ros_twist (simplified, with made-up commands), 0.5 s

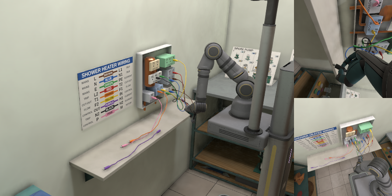R 374 8 59, 7 -68 -73, 98 -9 18, 1, tips 15 28 90, 15 47 92, 5 38 53. Base. Camera -478 1497 835, 59 -72 -37, -77 -63 1

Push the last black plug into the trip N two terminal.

twist: {linear: {x: 0.005, y: -0.005, z: 0.111}, angular: {x: 0.27, y: -0.22, z: -0.59}}
gripper: {position: 0.000}
thumb: {thumb_x: 0.000, thumb_y: 0.000, thumb_z: 0.000}
index: {index_x: 0.000, index_y: 0.000, index_z: 0.000}
middle: {middle_x: 0.000, middle_y: 0.000, middle_z: 0.000}
cmd_vel: {linear: {x: 0.000, y: 0.000}, angular: {z: 0.000}}
